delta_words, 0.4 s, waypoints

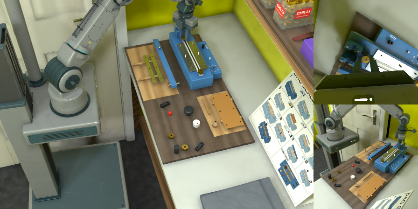R 123 1279 1511, 0 100 0, 76 0 -65, 22. Camera 1383, 0 76 65, 100 0 0

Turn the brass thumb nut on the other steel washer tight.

R up 2 tipaway 0 open 15
